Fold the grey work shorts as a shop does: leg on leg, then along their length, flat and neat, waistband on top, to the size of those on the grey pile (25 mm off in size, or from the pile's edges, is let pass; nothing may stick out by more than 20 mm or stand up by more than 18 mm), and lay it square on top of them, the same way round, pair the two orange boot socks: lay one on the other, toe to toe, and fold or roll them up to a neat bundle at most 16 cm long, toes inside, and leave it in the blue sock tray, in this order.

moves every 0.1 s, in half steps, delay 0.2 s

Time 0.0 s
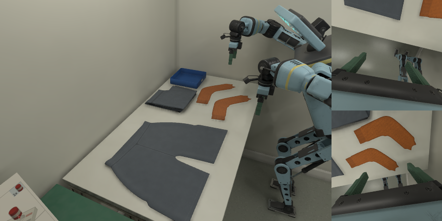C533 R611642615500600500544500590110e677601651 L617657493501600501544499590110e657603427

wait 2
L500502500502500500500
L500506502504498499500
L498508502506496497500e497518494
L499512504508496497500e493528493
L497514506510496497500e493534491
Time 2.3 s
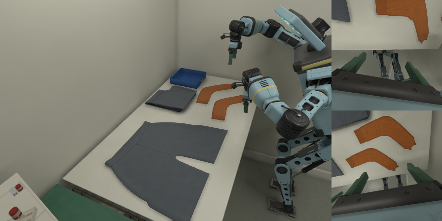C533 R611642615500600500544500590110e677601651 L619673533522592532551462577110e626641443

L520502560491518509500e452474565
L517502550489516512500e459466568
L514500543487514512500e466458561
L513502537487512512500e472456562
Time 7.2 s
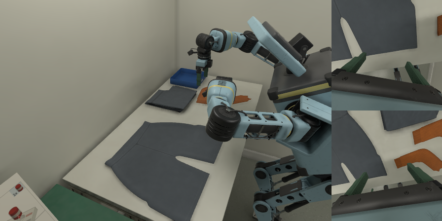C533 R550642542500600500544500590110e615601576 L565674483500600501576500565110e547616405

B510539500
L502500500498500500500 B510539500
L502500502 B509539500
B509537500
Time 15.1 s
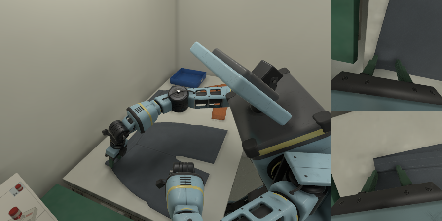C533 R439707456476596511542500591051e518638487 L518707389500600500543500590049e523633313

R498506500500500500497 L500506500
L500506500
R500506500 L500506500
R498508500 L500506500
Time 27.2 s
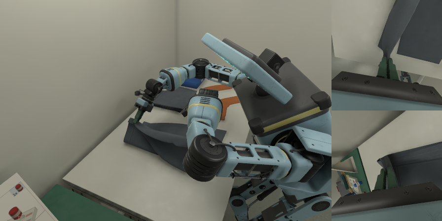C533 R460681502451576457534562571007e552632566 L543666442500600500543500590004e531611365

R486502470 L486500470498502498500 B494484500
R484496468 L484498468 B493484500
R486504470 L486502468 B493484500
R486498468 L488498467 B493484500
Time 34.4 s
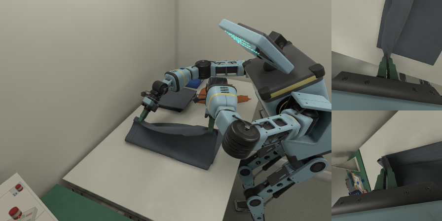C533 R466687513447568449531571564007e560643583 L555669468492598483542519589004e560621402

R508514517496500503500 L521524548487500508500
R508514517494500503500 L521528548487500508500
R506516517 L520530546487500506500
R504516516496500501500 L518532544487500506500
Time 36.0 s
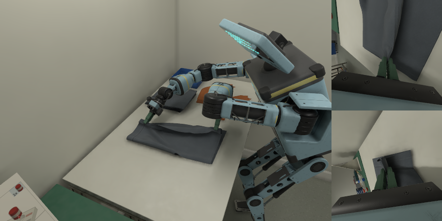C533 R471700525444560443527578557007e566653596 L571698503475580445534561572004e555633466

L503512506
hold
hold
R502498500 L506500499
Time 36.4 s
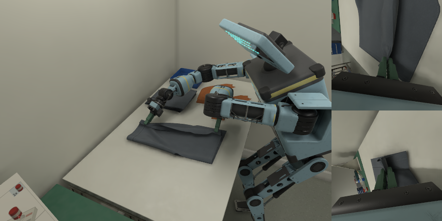C533 R471702526444560442527579556007e566654596 L572703505472577442532564570004e557636469

R504500499 L512500500498500498500
R504500499500502502500 L512500500
R504498499500502502505 L508500499498500500510e500510500
R502496500502500500500 L504500497500500500505e500506500
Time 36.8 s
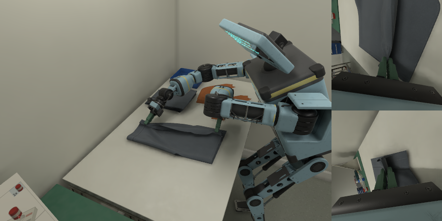C533 R471701526444559442526579556007e567654597 L574703505473577442533564569004e557636470

R500496500502500498507 L502500500502500500506e497490496
R500494498502500498500 L500498500504500497500e497486496
R502494500504500497508 L500498500504500497509
R500492500 L498496500
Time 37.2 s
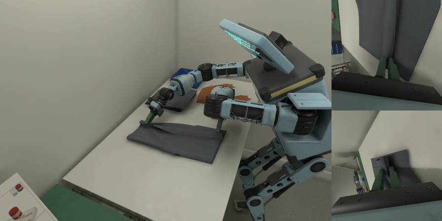C533 R472701526444560443527578556016e566653597 L575703505473577442533564570016e557636470

R500494500504500499500 L500498502504500499500e500484500
R503498506508500497500e496480499 L503498508508500497500e500476500
R508498511511500494500 L508500513511500494500e500480498
R511498523513500494500 L511502523513500492500e500490500
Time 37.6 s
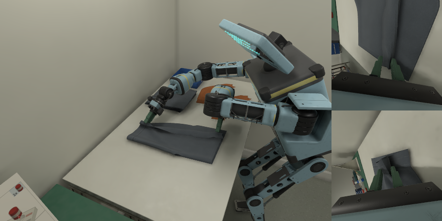C533 R472699526444562445528576559024e566650597 L574702506474579445534561571024e557633469

R514500530515500492503 L514502532515500492503e500504502
R515498534513500492500 L517502538515500494500e500520502
R517498534513500492500 L519502538515500494500e503524506
R517498536515500492500 L517500536517500492500
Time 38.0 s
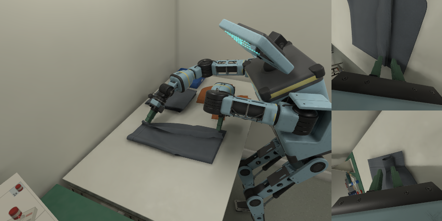C533 R474699531448570452531568566027e566645600 L577702511478586453537552577027e557633470

R517496534517498492500 L517500536521500489500
R517498534517500492500 L517498536523500491500
R517498534517500492500 L517496536523502491500
R517494534517500492500 L517494536523502489500
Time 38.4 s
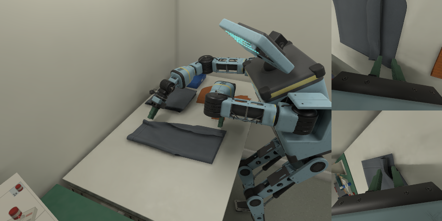C533 R478698539452578460535559573027e567641603 L581702519484592465540538583027e557636469

R517492534517500492500 L514492530521500489500
R520482532517500492500 L509484525519500491500
R524474529517500492503 L507474521517500492503
R528458525517500492500 L506464517515500492500
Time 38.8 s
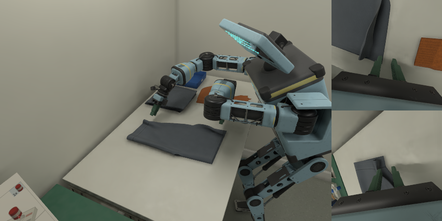C533 R482697546457585471538547580027e568636605 L584700526491598480542521588027e556638467

R529454520517500492500 L504458514513500494500
R518468514 L501470508508500497500
hold
hold
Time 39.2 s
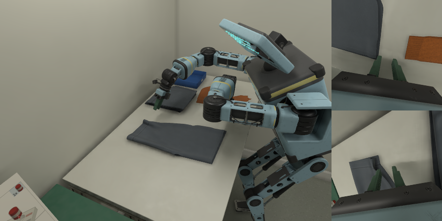C533 R487688551461590481540535585030e570629608 L585692530496600491543510590030e555636464

hold
hold
hold
hold
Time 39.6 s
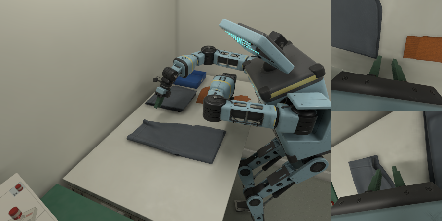C533 R488688551462591481541535585030e570629608 L585692530496600491543509590030e555636464

B500500499
B502500491
B505499476
B508497460
B511496446
B513496437
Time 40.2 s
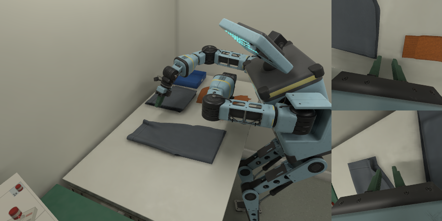C533 R489688559461591483545535583030e575629614 L586692533496600492547509588030e551636471

B513496431
L500500500 B513496432
B512496438
B511496446
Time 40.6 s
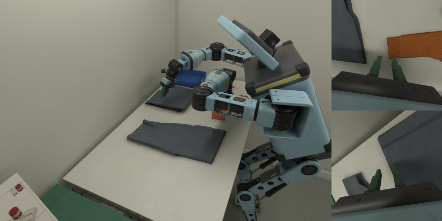C533 R498688593458591491560535572030e594629629 L588692548494600492563510577030e542636495

B508497459
B505499475
hold
hold
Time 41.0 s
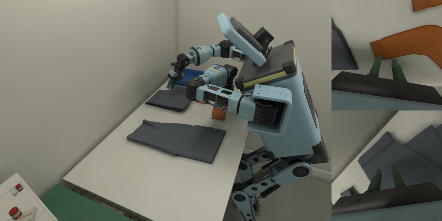C533 R509688617458590497569535563030e607629638 L592692560493600493574510567030e539636511

hold
hold
hold
hold
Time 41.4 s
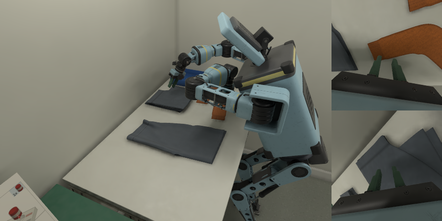C533 R510688617458590497570535563030e607629638 L592692560493600493574510566030e539636511

hold
L489498493500498500500
L476494485
L456488472502494498500
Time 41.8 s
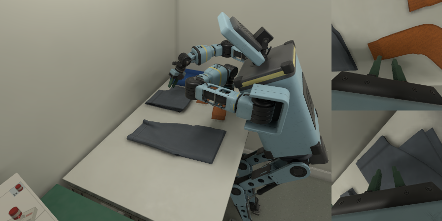C533 R510688617458590497570535562030e607629638 L591692559493600493574510567030e538636510

L439484464504492497497
L426482458504490497500
L422484458502490498500
L420486458502490498500
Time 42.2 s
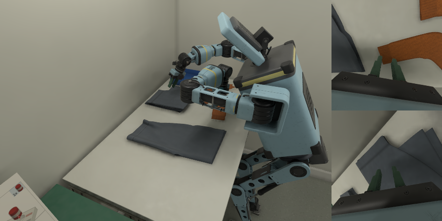C533 R510688617457590497570535562030e607629638 L579689552495600495570507571027e529635497

L420488460502490498497
L420488462502490498500
L421488464502490498500
L421490466504490497500e482492424
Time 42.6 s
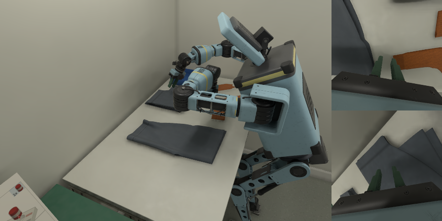C533 R510688617457590497570535562030e607629638 L561686544497600497565504576024e522634480

L421494466504490497497
L419494469502490498500
L417496471502490498500
L416498473502492500500
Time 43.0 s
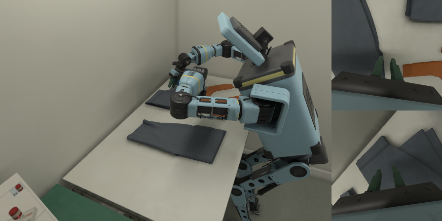C533 R510688617458590497570535562030e607629638 L544685537499600499559501581021e519634464

L414498473502492500496
L412500476502492502500
L408502476503492504500e501496464
L404502477503494504500e502494469
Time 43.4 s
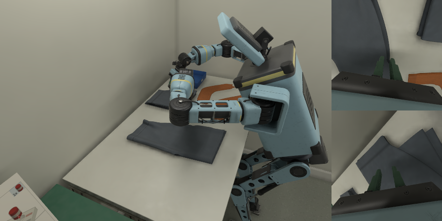C533 R510688617458590497570535562030e607629638 L525685531500600500554500584017e518635454

L400502477503494504496e501496480
L400506479500494502500
L401506481501494504500
L403506485503494504500
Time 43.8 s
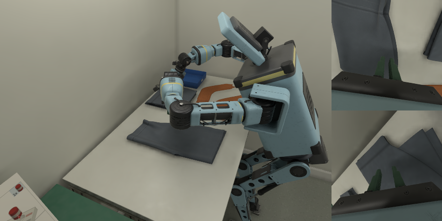C533 R510688617458591497570535562030e607629638 L503686526498600501550500587013e518634449

L405508487503494504496
L412512490503494504500
L420514493501494504500
L431516497501494504500
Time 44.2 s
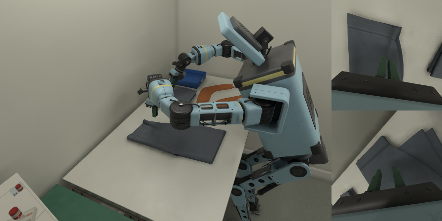C533 R510688617458591497570535562030e607629638 L483688523496600503546500589007e518635452

L442522502503496504500e500504528
L452544502e498512533
L460560503
L474558503
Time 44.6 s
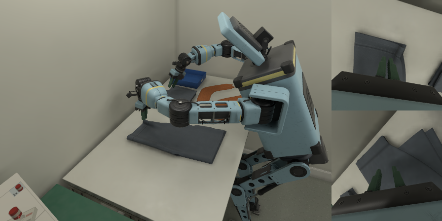C533 R510688617458590497570535562030e607629638 L469694523494600503543500590007e518637458

L486540504
L494520503
hold
hold
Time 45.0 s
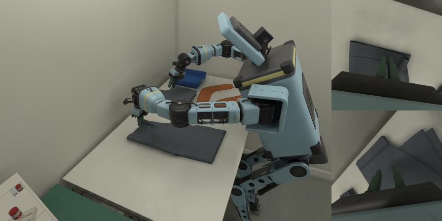C533 R510688617458591497570535562030e607629638 L466703523494600503543500590007e519641462

L500502500
L500508500
L500514500
L500516500
L500514500
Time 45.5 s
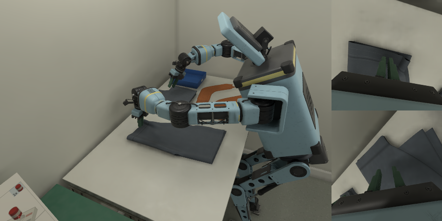C533 R510688617458590497570535562030e607629638 L466705523494600503543500590007e519642462

L500510500
hold
L500502500
L500502502
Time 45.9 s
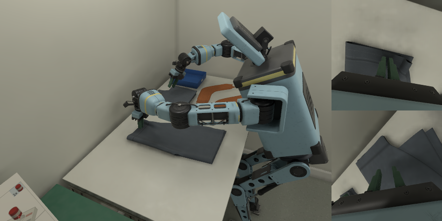C533 R510688617458591497570535562030e607629638 L466707523494600503543500590007e519643463

L500504502
L500504500
hold
L500502500500500500505
L501504504
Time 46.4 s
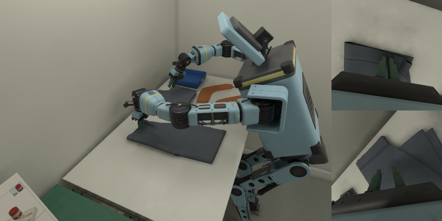C533 R510688617458591497570535562030e607629638 L466708523494600503543500590007e519644463

L501504506500500500507
L503502506
L503502506500500500506
L503502508
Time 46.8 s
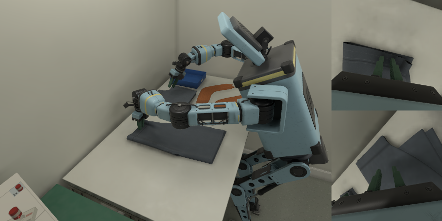C533 R510688617458591497570535562030e607629638 L466708524494600503543500590019e519644464

L503502508500500500507
L503502508
L503502506500500500506
L503502506
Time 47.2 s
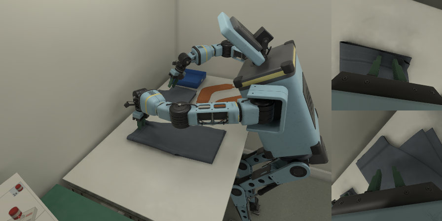C533 R510688617458591497570535562030e607629638 L467709526494600503543500590032e519645465

L503504508500500500507
L503504508
L503502508500500500506
L503502508
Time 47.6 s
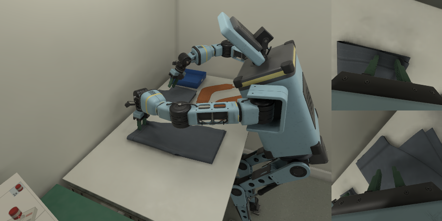C533 R510688617458590497570535562030e607629638 L467709527494600503543500590045e519645466

L503502508500500500507
L503502508
L503502508500500500507
L503502508
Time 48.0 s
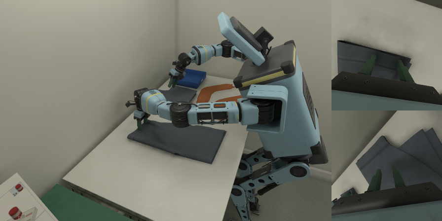C533 R510688617458590497570535562030e607629638 L468710529494600503543500590057e520645467

L503502506
L503502504
hold
hold
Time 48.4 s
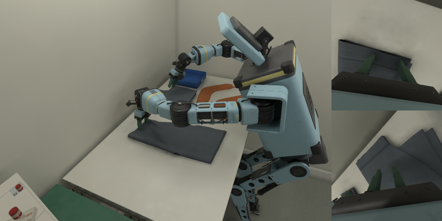C533 R510688617458590497570535562030e607629638 L468710530494600503543500590064e520645468

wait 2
L500496502
L500488502
L503474504500498500500
L503462504
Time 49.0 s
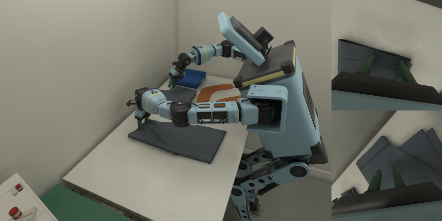C533 R510688617458591497570535562030e607629638 L469709530494600503543500590064e520645468

L505458507
L508460513
L506470513
L503482510
